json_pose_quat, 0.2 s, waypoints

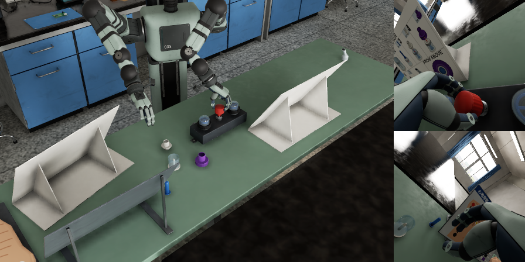R 635 -218 187, 35 6 -94, 92 16 35, 27, tips 12 20 104, 20 59 106, 5 59 105, -8 34 55. L 513 104 111, 1 -4 -100, -41 -91 3, 33, tips 12 -14 105, 21 -60 105, 5 -61 105, -8 -36 47. Base. Camera 1836 -352 1097, -75 20 -62, 26 97 0
{"right": {"position": [0.635, -0.218, 0.187], "rotation": [0.117, 0.633, 0.753, 0.137], "gripper": 0.027, "thumb": [0.012, 0.020, 0.104], "index": [0.020, 0.059, 0.106], "middle": [0.005, 0.059, 0.105], "ring": [-0.008, 0.034, 0.055]}, "left": {"position": [0.513, 0.104, 0.111], "rotation": [0.018, 0.978, -0.207, 0.008], "gripper": 0.033, "thumb": [0.012, -0.014, 0.105], "index": [0.021, -0.060, 0.105], "middle": [0.005, -0.061, 0.105], "ring": [-0.008, -0.036, 0.047]}, "base": [0.000, 0.000, 0.000]}

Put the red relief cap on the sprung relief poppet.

{"right": {"thumb": [0.012, 0.019, 0.105]}, "left": {"position": [0.513, 0.105, 0.103], "rotation": [0.020, 0.978, -0.208, 0.007], "gripper": 0.019, "thumb": [0.015, -0.029, 0.103], "index": [0.020, -0.053, 0.103], "middle": [0.005, -0.054, 0.103], "ring": [-0.008, -0.035, 0.047]}}
